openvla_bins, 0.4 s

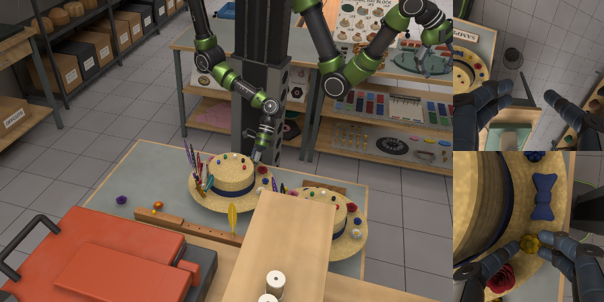R 116 42 1564, -23 73 64, 18 -62 77, 22, tips 0 -20 145, 12 21 147, -12 18 146. L 644 -247 1161, 23 84 49, 97 -13 -23, 40, tips 0 29 146, 12 -28 146, -12 -28 146. Base. Camera 1086, -1 -78 -62

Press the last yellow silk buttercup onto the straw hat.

114 101 122 112 131 137 67 128 124 128 128 130 128 128 132 128 118 143 130 123 133 133 80 128 128 128 128 128 128 128 128 128 128 128 128
